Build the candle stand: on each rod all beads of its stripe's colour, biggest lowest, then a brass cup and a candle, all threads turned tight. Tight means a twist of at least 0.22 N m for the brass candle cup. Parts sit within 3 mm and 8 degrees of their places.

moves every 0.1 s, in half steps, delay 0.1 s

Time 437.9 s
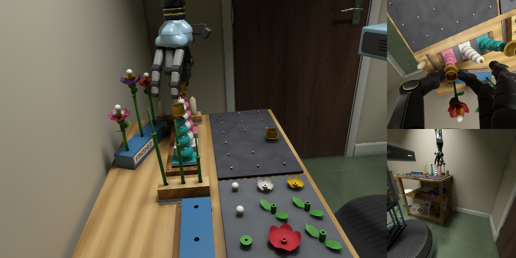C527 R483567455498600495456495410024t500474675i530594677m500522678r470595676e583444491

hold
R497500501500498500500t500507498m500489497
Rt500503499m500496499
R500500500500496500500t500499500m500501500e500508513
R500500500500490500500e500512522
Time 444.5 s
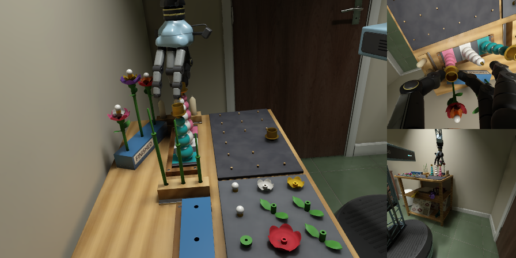C527 R483567455498600495458495410024t500474676i530595676m500523678r470595676e582444490

hold
hold
Rt500506498m500488496
R501500503500496500500t500502499m500495498e501504512
Rt500499500m500501500e500508518
R498500504
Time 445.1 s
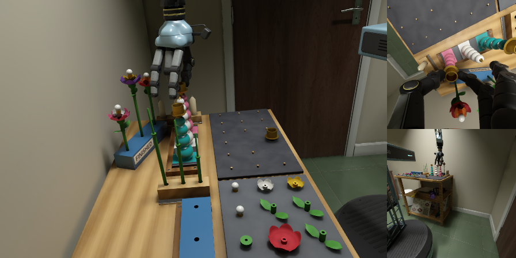C527 R484567455498600495456495410025t500474676i530595676m500523678r470595676e582445492

R499500502499496502500t500499500e500510518
R500500500500490500500m500500499e500512522
R501500503500460500500t500497500m500502500
R499500502500428500500t500496500m500504500
R500500500500412500500t500498500
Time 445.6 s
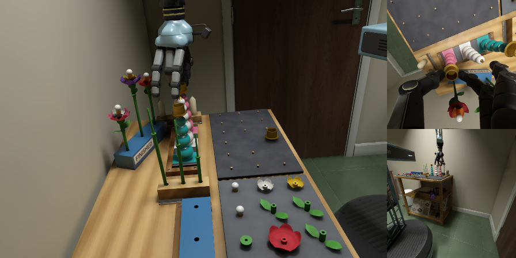C527 R483567455499600495475495403030t500472676i530595676m500526678r470595676e582449498

R497498501500408500500t500499500i500511494r500511494
R498500499500408500500i500517491r500517491
R498502499500408500500i500519489r500517490
R500500500499408502500t500499500i500515490r500515490
R501500498500408500500r500513490
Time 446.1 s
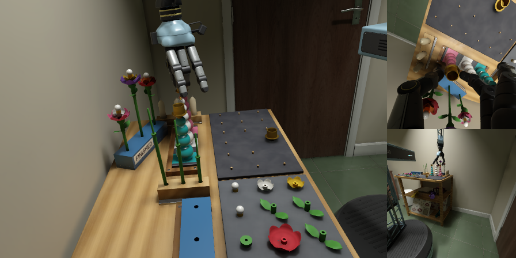C527 R483567455503600495555495417035t500470676i530613666m500529678r470611667e579458505

R501500498500408500500i500505495r500510493
R499500497500408500500i500505496r500507495
R498498499502408501500i500505496r500503497
R501500498502408501500r500501499
R502500496500408500500i500505496r500501499
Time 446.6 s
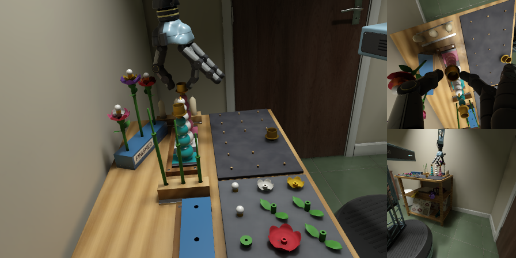C527 R483567455505600499599495487036t500469676i530621661m500529678r470623659e577465509

R501500498500408500500i500503497r500504496
R500500500500408500500
R501500498500408500500i500503498
R503500499500408500500i500504496r500503498
R503500499499408502500i500502498
